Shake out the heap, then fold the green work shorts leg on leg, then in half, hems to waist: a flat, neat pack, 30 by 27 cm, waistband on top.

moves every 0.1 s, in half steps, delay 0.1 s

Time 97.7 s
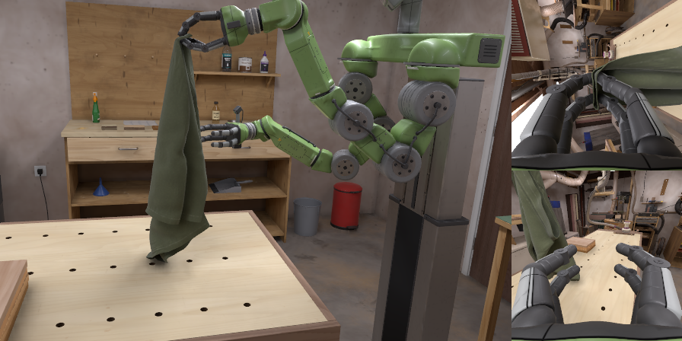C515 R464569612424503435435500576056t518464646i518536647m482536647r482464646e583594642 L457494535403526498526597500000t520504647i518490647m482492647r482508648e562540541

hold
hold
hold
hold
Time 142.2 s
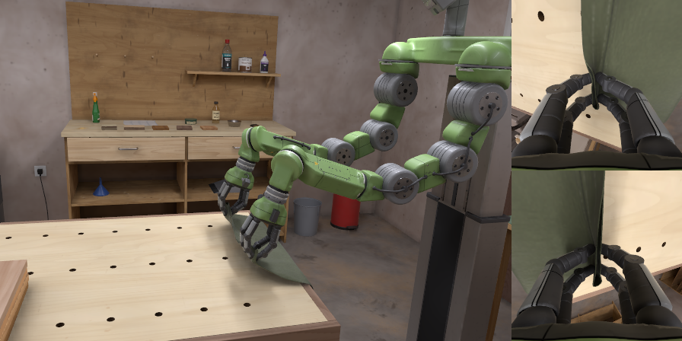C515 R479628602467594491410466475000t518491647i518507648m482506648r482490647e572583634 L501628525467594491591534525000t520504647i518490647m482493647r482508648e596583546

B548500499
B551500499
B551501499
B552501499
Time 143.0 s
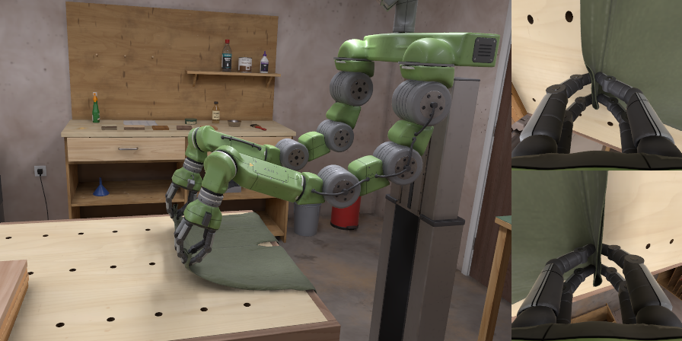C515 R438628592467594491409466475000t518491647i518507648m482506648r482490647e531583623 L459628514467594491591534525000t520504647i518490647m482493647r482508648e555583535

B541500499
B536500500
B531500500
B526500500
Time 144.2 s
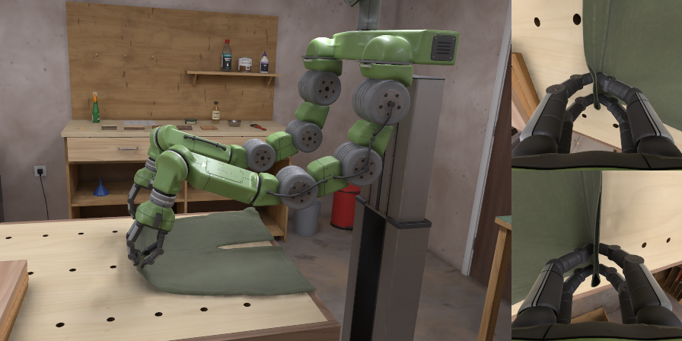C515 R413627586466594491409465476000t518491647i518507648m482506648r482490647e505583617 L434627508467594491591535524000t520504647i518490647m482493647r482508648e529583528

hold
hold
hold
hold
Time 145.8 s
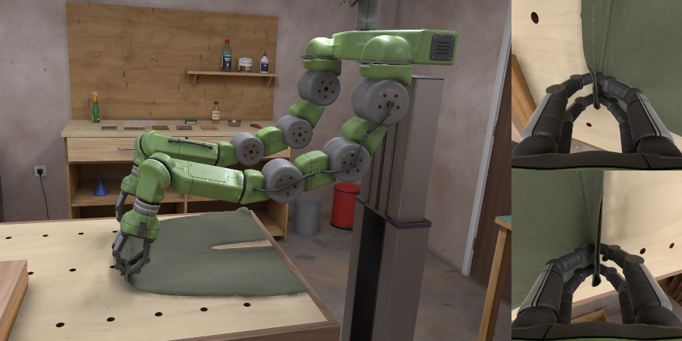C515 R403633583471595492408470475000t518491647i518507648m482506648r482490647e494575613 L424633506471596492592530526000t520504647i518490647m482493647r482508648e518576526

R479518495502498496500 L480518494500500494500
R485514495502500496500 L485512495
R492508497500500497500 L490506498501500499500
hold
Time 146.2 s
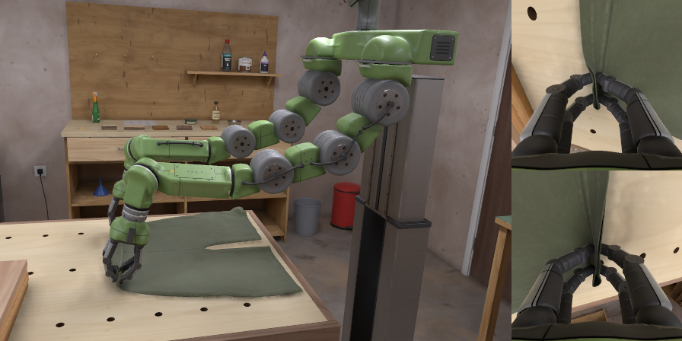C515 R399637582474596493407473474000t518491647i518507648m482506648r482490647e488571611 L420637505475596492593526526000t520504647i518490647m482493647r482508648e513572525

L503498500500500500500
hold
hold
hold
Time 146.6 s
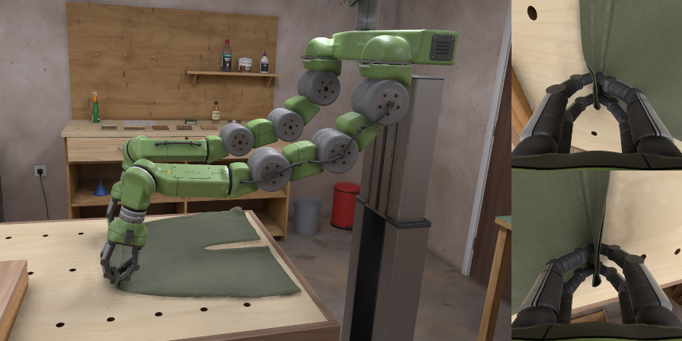C515 R398637582475596493407474474000t518491647i518507648m482506648r482490647e488570611 L420637504475597493593526526000t520504647i518490647m482493647r482508648e512571524

hold
R501500501
R499500501
hold
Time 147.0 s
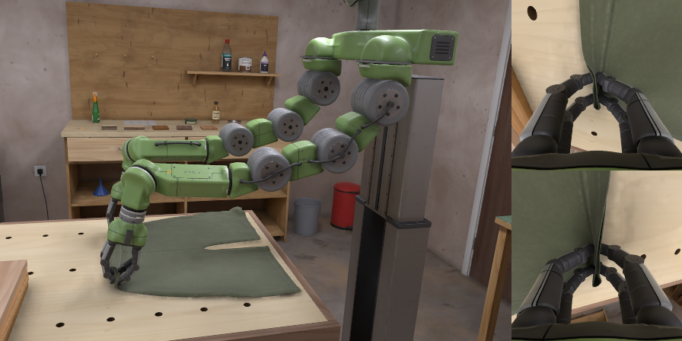C515 R398638582475596493407474474000t518491647i518507648m482506648r482490647e487570611 L420637504475597493593526526000t520504647i518490647m482493647r482508648e512571524

R501498501
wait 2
Rt500535476i500452460m500453459r500545464 Lt498466475i500547463m500545463r500453461
R501496501t500522486i500467476m500467476r500532479 L503498500t498479485i500533477m500531478r500467476
R500494500t500498497i500498494m500499494r500504495 L501496499t499505497i500504494m500502495r500497494
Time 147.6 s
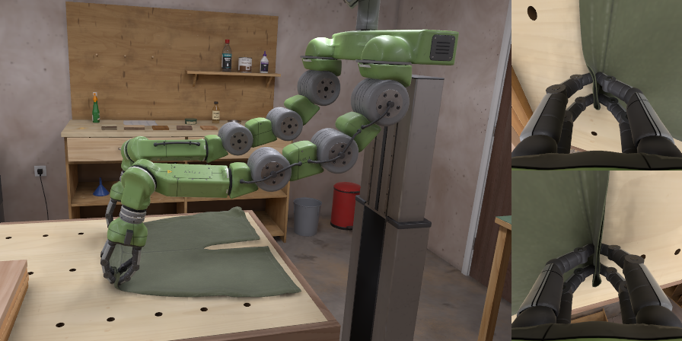C515 R397638582475597493407474474000t518491647i518507648m482506648r482490647e487569611 L420637504475597493593526526000t520504647i518490647m482493647r482508648e512571524

R500494500t500482500i500519499m500520499r500484500 L500494500t499522500i500484499m500481500r500517499
R500494500t500480501i500523500m500524500r500479501 L500494500t499525501i500480501m500477501r500521500
R500494500t500482501i500523501m500523500r500477501 L500494500t499520501i500480502m500478502r500522501
R500494500t500494500i500510500m500510500r500490500 L499494499t499507500i500491501m500491501r500509501
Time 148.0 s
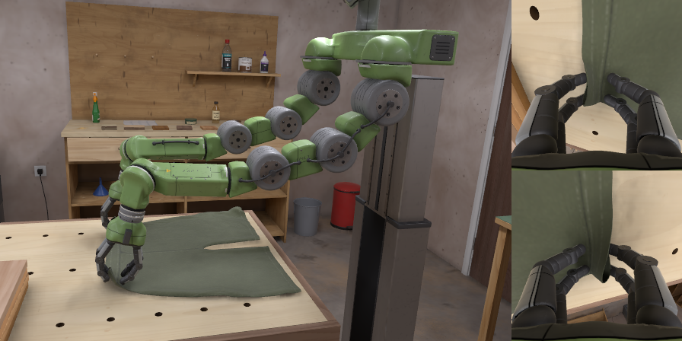C515 R396637581475597493407474474034t518474647i518523646m482524647r482476646e486568611 L419637504475597493593526526034t519526647i518476646m482476646r482524647e511570524

R500494500t501500500i500502500m500502500r500499500 L497494500t499500500i500498500m500498500r500502500
R500496500t500502500 Lt500498500i500501500m500501500r500498500
R500496500m500498500 L500496500
R500496500i500499500 L499494499m500501500
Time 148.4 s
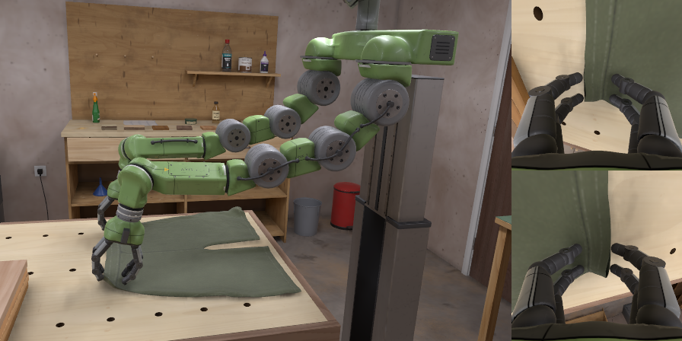C515 R396637581475597493407474474042t519472647i518529646m482529647r482471646e485566611 L418636504475597493593526526041t518528647i518471647m482471647r482529647e510568524

R499496499 L499494499
R500496500 L501498501
L501498501
R504498502
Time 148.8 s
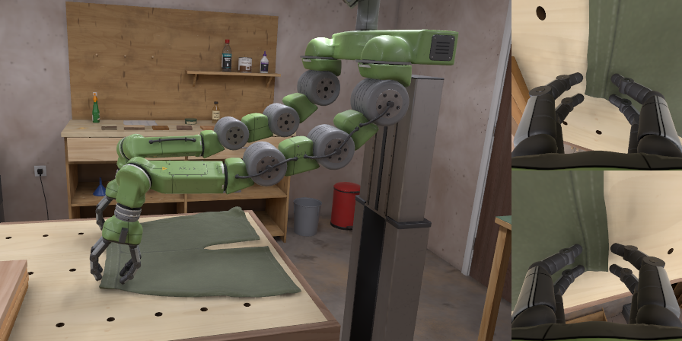C515 R394636581475596493407474474041t518472646i518528646m482528646r482472646e484565610 L417636504475597493593526526040t518528647i518472647m482472647r482528647e509567524

hold
hold
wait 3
R507496502 L501498501
hold
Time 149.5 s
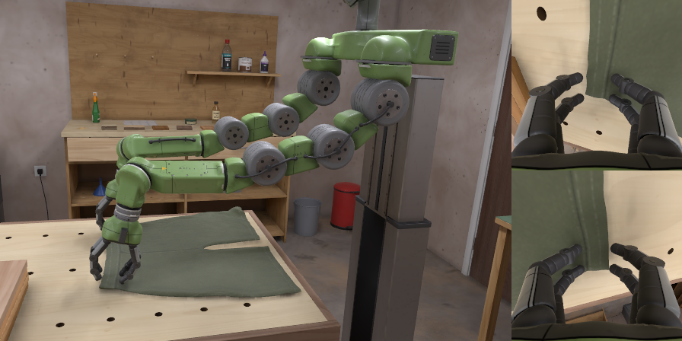C515 R394636581475597493407474474041t518472646i518528646m482528646r482472646e483564610 L417636504475597493593526526040t518528647i518472647m482472647r482528647e509567524

L503496500
hold
hold
R507480504 L507482502
R508460506 L508462500
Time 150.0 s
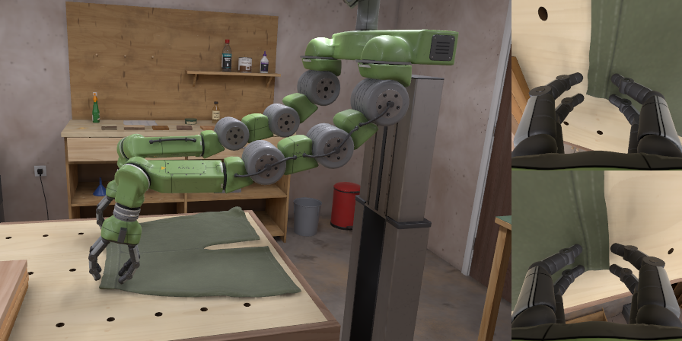C515 R395636581475597493407474474041t518472646i518528646m482528646r482472646e484565610 L417636503475597493593526526040t518528647i518472647m482472647r482528647e508566524

R511444506499500501500 L513444499500500503500
R514434509500500503500 L516432499
R518426510500500503500 L521426499498500504500
R520422512500500503500 L523422498
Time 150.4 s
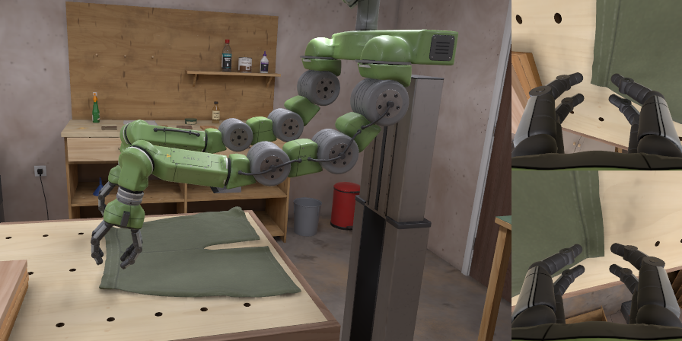C515 R396623582473596493408472474041t518472646i518528646m482528646r482472646e487566611 L418623503473596493592528526040t518528647i518472647m482472647r482528647e511567524

R524420513500500503500 L527422499499500501500
R526420516498500504500 L531420501500500503500
R531422518 L537420501498500504500
R535422519499500501500 L541422500
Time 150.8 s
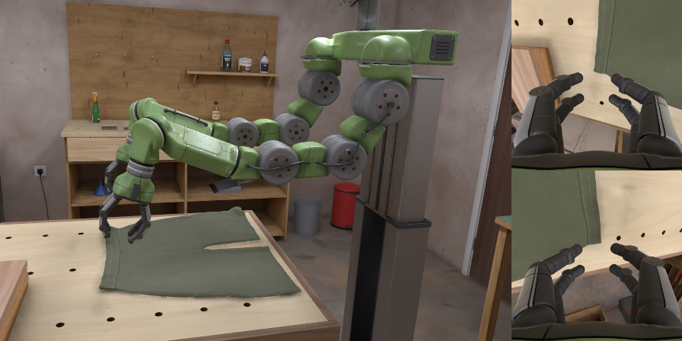C515 R401607585470595492409469474041t518472646i518528646m482528646r482472646e491566614 L424607503470595492592531526040t518528647i518472647m482472647r482528647e516566524

R539424524500500503500e515494510 L544426500500500503500e518490502
R540430525500500503500 L547430500500500503500e517498498
R543438525500500503500e506494506 L550438500500500503500e523494501
R545444527499500501500e504502504 L554442499499500501500e528490501
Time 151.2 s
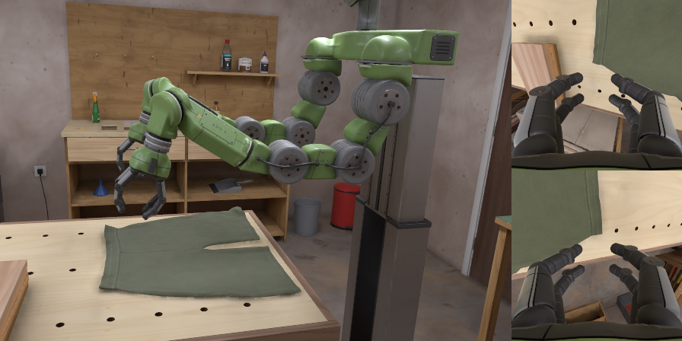C515 R409591590467594491410466474041t518472646i518528646m482528646r482472646e496565616 L433591503467594491591534525040t518528647i518472647m482472647r482528647e521566525

R552452531497502503500 L561450500499500501500
R557456534498502504500 L564456500500500503500
R557462534500500503500 L565464502500500503500
R552470531 L562470499
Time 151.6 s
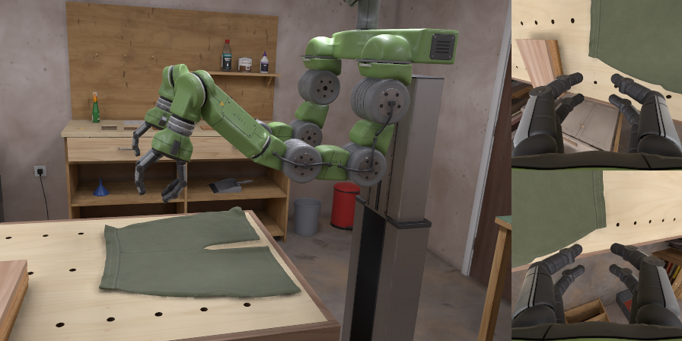C515 R420581597464593490411463475041t518472646i518528646m482528646r482472646e503567619 L446581503464593490590537525040t518528647i518472647m482472647r482528647e530565526

R542480527500500500500 L551480498500500500500
R531488518 L535488499
R517494509 L518494499
L506498500
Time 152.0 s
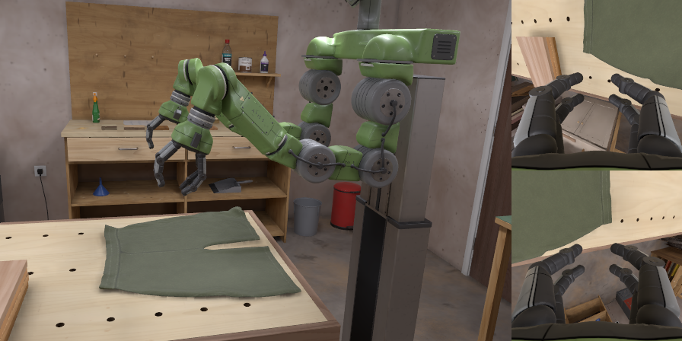C515 R428576602463592490411462475041t518472646i518528646m482528646r482472646e509566623 L455576503463593490589538525040t518528647i518472647m482472647r482528647e537565526

hold
R501500501
hold
hold
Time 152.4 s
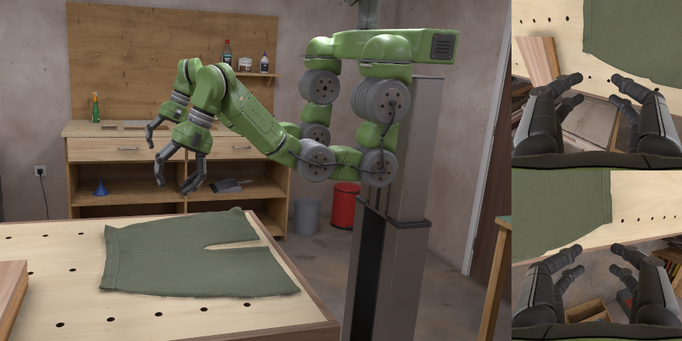C515 R428577602464593490411463475041t518472646i518528646m482528646r482472646e510566623 L455577503464593490589537525040t518528647i518472647m482472647r482528647e538564526

B499497500
B497488500
B494475501
B491462501
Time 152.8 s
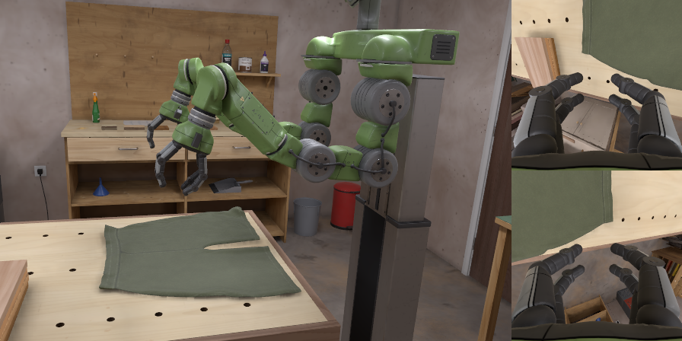C515 R428577603464593491411463475041t518472646i518528646m482528646r482472646e510566625 L456577505464593491589537525040t518528647i518472647m482472647r482528647e538564528

B488453501
B486446501
B486444501
B487446501
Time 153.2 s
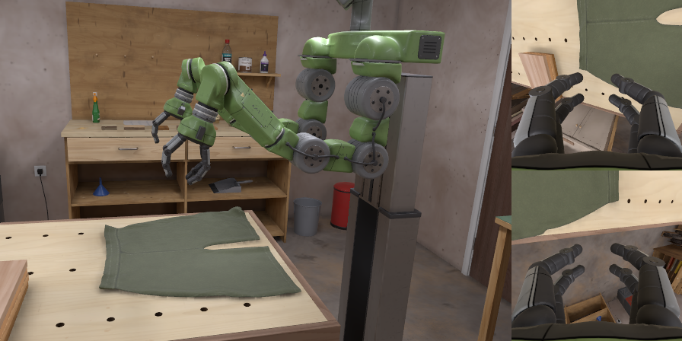C515 R427577627464593490411463475041t518472646i518528646m482528646r482472646e509566645 L455576528464593490589537525040t518528647i518472647m482472647r482528647e538564548

B488451502
B490459502
B492470501
B496483500
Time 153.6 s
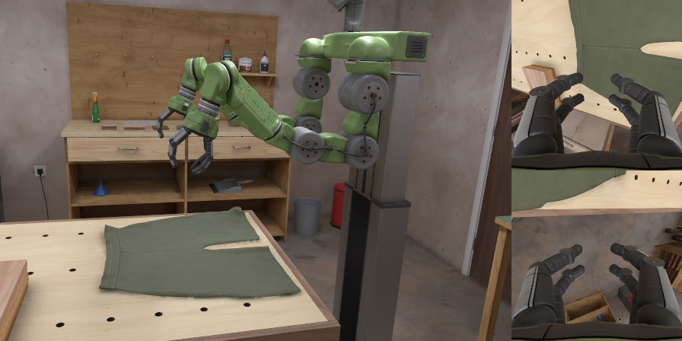C515 R427577647464593489411463474041t518472646i518528646m482528646r482472646e508566666 L455576548464593489589537525040t518528647i518472647m482472647r482528647e537564570

B499493501
B500496505
B500493511
B500487518
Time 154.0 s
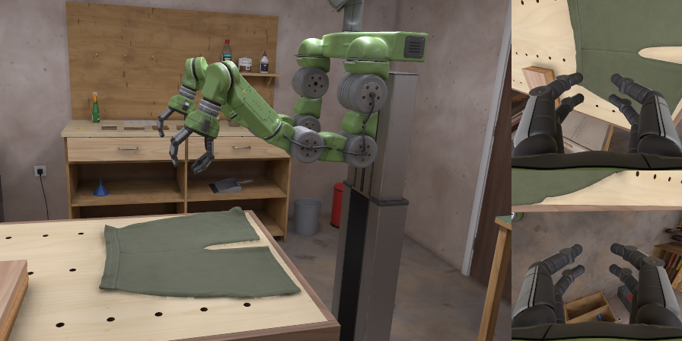C515 R426577648464593489411463473041t518472646i518528646m482528646r482472646e508566671 L456577549464593490589537527040t518528647i518472647m482472647r482528647e537564574

B500481525
B500475532
B501471538
B501467544
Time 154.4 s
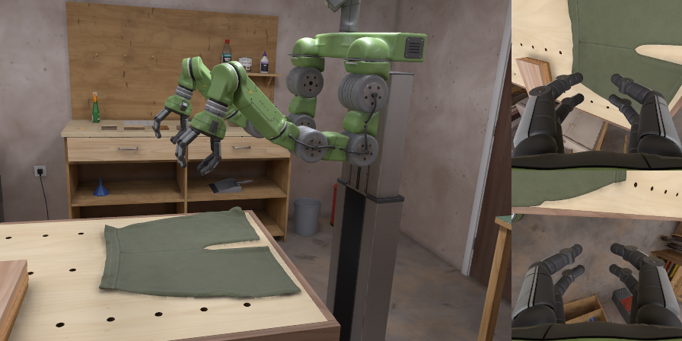C515 R424577643465593486414463466041t518472646i518528646m482528646r482472646e504566672 L461577548465593487586537534040t518528647i518472647m482472647r482528647e540564579

B501463550
B502459556
B503456561
B503453565
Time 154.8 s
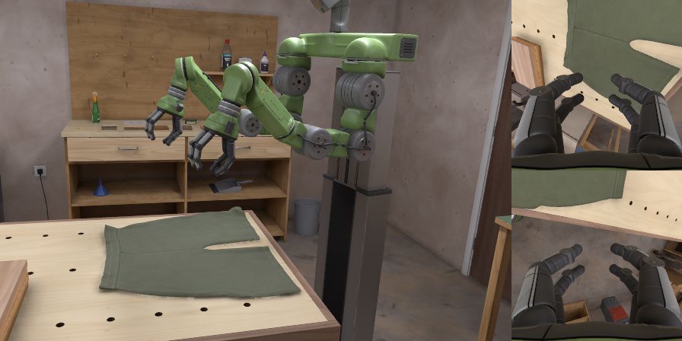C515 R420577633468593481420463453041t518472646i518528646m482528646r482472646e494566675 L471577545468593482580537547040t518528647i518472647m482472647r482528647e544564588

B503449569
B503446573
B503444576
B504442578
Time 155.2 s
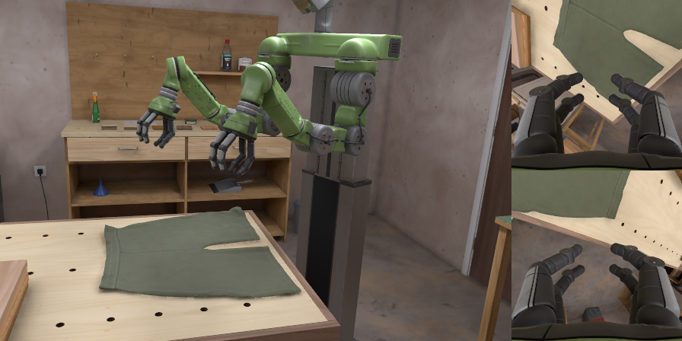C515 R416577620472593475432463437041t518472646i518528646m482528646r482472646e481566676 L486577544472593475568537563040t518528647i518472647m482472647r482528647e548564601

B504440581
B504439584
B505438585
B505438584
